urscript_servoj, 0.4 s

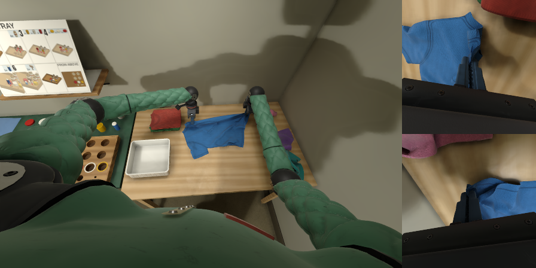R joints 31 5 -21 70 14 -87 -84, 902 -126 855, 17 4 -98, -96 -20 -18, 3. L joints 51 39 -77 85 72 -81 -32, 738 218 854, -21 -6 -98, 95 23 -22, 4. Torso joints 932. Base. Camera 135 19 1678, 53 13 -84, 23 -97 0
servoj([0.5400, 0.0935, -0.3659, 1.2239, 0.2473, -1.5200, -1.4656]) # right
rq_move(249) # right
servoj([0.8931, 0.6811, -1.3509, 1.4885, 1.2557, -1.4126, -0.5597]) # left
rq_move(245) # left
set_torso([0.932])
set_base([0.000, 0.000, 0.0000])

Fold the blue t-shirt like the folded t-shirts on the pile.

servoj([0.6450, 0.0472, -0.3817, 0.9665, 0.2483, -1.4533, -1.4931]) # right
rq_move(255) # right
servoj([0.8873, 0.6095, -1.3508, 1.3095, 1.2793, -1.4004, -0.6875]) # left
rq_move(255) # left
set_base([0.000, 0.000, -0.0003])
